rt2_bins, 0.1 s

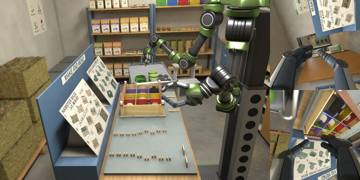R 542 -518 1136, 34 45 -83, -56 80 20, 30, tips 0 -24 146, 12 23 146, -12 23 146. L 478 509 1322, 99 -16 0, 5 33 -94, 12, tips 0 15 145, 12 -14 147, -12 -14 147. Base. Camera 581 1334 1710, 2 -91 -40, -100 -1 -4

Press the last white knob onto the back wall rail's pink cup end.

0 111 134 139 130 121 129 195 128 128 128 128 128 128 128 128 128 128 128 128 128 128 128 230 128 128 128 128 128 128 128 128 128 128 128 128
